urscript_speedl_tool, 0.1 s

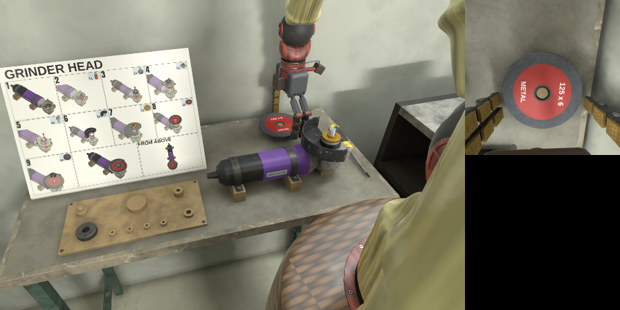R 148 525 768, 0 100 0, -34 0 94, 132. Camera 1345, -1 64 77, 100 2 0

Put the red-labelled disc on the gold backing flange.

speedl(in_tool([0.000, -0.003, 0.003, 0.03, 0.01, 0.00]), a=5)
rq_move(78)
